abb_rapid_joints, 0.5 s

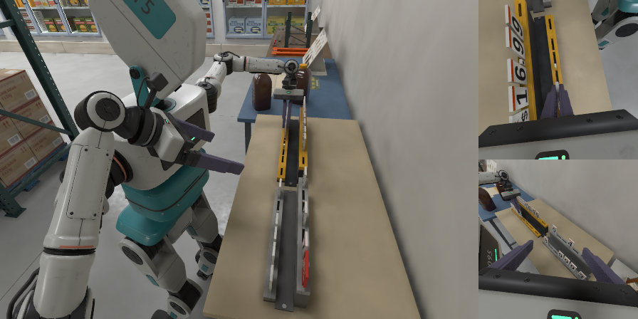R joints 89 46 -27 137 -74 89 39, 310 -67 385, 40 68 -61, 85 -53 -2, 128. L joints 80 111 -85 91 -63 88 -95, 259 564 93, 11 -38 -92, -96 -29 0, 6. Torso joints 367. Base. Camera 575 -461 734, -38 68 -62, 89 46 -3
T_ROB_R: MoveAbsJ [89.0,46.3,-26.9,136.5,-73.7,89.0,39.1], vmax, fine, tool0;
T_ROB_R: g_MoveTo 128.0;
T_ROB_L: MoveAbsJ [80.2,111.4,-84.6,90.5,-63.2,88.2,-95.0], vmax, fine, tool0;
T_ROB_L: g_MoveTo 5.8;
Set_torso [367.0];
Set_base [0.0,0.0,0.0];

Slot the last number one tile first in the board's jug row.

T_ROB_L: MoveAbsJ [79.9,111.1,-85.2,90.3,-63.3,87.3,-95.4], vmax, fine, tool0;
T_ROB_L: g_MoveTo 0.0;
